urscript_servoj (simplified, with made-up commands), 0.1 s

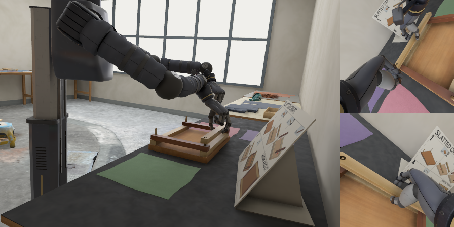R joints 59 0 -74 70 19 -93 93, 605 27 900, 1 2 -100, 86 -50 0, 37, tips 15 21 124, 24 72 125, 7 73 126, -10 40 65, -21 39 60. L joints 65 45 -66 72 97 -61 -44, 628 246 963, 0 0 -100, -50 87 0, 0, tips 15 -39 123, 24 -49 125, 6 -49 125, -10 -42 59, -22 -41 54. Torso joints 762. Base. Camera 304 -1036 1160, 8 98 -19, 100 -6 8
right: servoj([1.0237, 0.0086, -1.2932, 1.2152, 0.3229, -1.6257, 1.6234])
right: rq_move(157)
right: set_thumb([0.015, 0.021, 0.124])
right: set_index([0.024, 0.072, 0.125])
right: set_middle([0.007, 0.073, 0.126])
right: set_ring([-0.010, 0.040, 0.065])
right: set_little([-0.021, 0.039, 0.060])
left: servoj([1.1329, 0.7904, -1.1526, 1.2507, 1.6851, -1.0647, -0.7647])
left: rq_move(255)
left: set_thumb([0.015, -0.039, 0.123])
left: set_index([0.024, -0.049, 0.125])
left: set_middle([0.006, -0.049, 0.125])
left: set_ring([-0.010, -0.042, 0.059])
left: set_little([-0.022, -0.041, 0.054])
set_torso([0.762])
set_base([0.000, 0.000, 0.0000])

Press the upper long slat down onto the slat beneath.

right: servoj([1.0446, 0.0125, -1.2739, 1.2457, 0.3353, -1.6654, 1.6101])
right: rq_move(156)
right: set_middle([0.007, 0.074, 0.126])
right: set_ring([-0.010, 0.040, 0.066])
right: set_little([-0.021, 0.039, 0.059])
left: set_index([0.023, -0.049, 0.125])
left: set_middle([0.006, -0.048, 0.125])
left: set_ring([-0.010, -0.041, 0.060])
set_base([0.000, 0.000, -0.0003])
